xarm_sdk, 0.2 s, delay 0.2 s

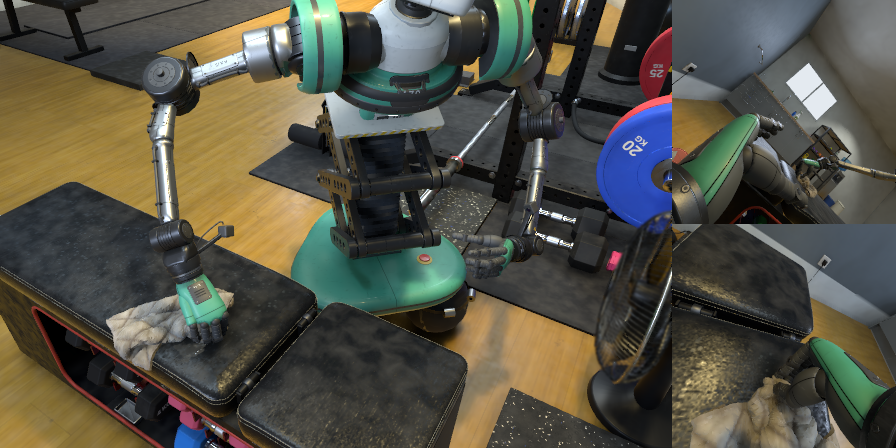R 435 -471 476, -10 2 -99, 92 38 -9, 1, tips 16 34 125, 22 50 126, 4 49 125, -12 47 122, -28 49 110. L 388 76 568, -21 -96 17, -94 16 -29, 96, tips 15 12 123, 21 -106 124, 4 -106 125, -13 -107 122, -28 -104 102. Camera 1169 -402 1268, -78 19 -59, 23 97 1
right.set_servo_cartesian([434.5, -470.6, 476.3, -174.9, -3.3, 112.4])
right.set_gripper_position(7)
right.move_thumb(15.8, 33.6, 124.8)
right.move_index(21.7, 49.9, 125.5)
right.move_middle(3.7, 48.9, 124.7)
right.move_ring(-12.5, 46.8, 121.8)
right.move_little(-27.9, 48.7, 109.5)
left.set_servo_cartesian([388.3, 76.3, 568.3, -59.7, -70.6, 138.8])
left.set_gripper_position(850)
left.move_thumb(15.1, 12.0, 123.1)
left.move_index(21.1, -105.6, 124.2)
left.move_middle(4.0, -106.2, 125.3)
left.move_ring(-12.6, -106.9, 121.5)
left.move_little(-28.1, -104.4, 102.2)

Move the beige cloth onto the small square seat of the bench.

right.set_servo_cartesian([437.4, -457.3, 488.2, -174.9, -3.3, 112.3])
right.set_gripper_position(0)
right.move_thumb(21.7, 79.0, 99.1)
right.move_index(17.5, 23.9, 111.2)
right.move_middle(5.2, 37.2, 117.8)
right.move_ring(-12.4, 47.2, 121.7)
right.move_little(-27.8, 49.4, 109.5)
left.set_servo_cartesian([388.6, 76.3, 568.0, -59.7, -70.7, 138.7])
